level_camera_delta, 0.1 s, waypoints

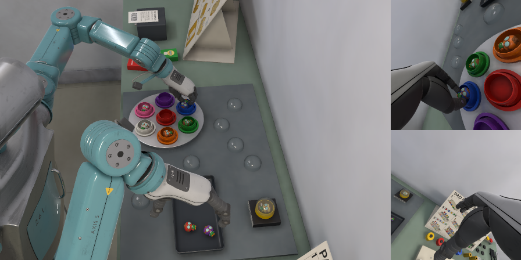R -14 666 393, 0 100 0, 100 0 -7, 96, tips 15 -12 123, 21 106 124, 4 106 125. L -33 991 1002, 12 96 27, -92 0 40, 6, tips 15 -32 124, 15 -62 125, 7 -44 70. Base. Camera 1896, 0 75 66, 100 0 0

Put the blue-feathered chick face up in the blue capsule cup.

R499499500500500500500 L500500500500501500503t500502500i500498500m500500501 B500501500
